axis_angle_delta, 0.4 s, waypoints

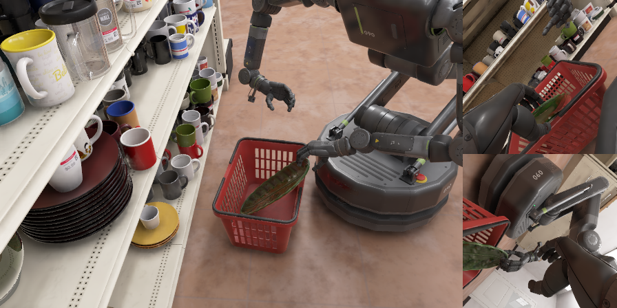R 248 -325 390, 57 82 -9, -82 56 -15, 52, tips 15 13 125, 21 80 125, 4 80 125, -13 81 121, -28 83 109. L 330 -103 289, 31 -27 -91, -38 84 -38, 40, tips 16 -19 125, 21 -75 126, 5 -73 126, -13 -73 121, -28 -74 110. Camera 1135 574 1231, -44 -63 -64, -77 63 -8

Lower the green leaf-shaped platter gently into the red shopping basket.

right position: 0.0 0.0 0.0; gripper: 5.2; thumb: 0.1 0.0 0.0; index: 0.0 0.1 0.1; middle: 0.0 0.0 0.0; ring: 0.0 0.0 0.0; little: 0.0 0.0 0.0
left position: -1.3 1.3 3.7; gripper: 4.8; thumb: -0.1 0.4 0.0; index: 0.0 -0.4 0.0; middle: 0.0 -0.6 0.0; ring: 0.0 -0.6 0.0; little: 0.1 -0.6 -0.1
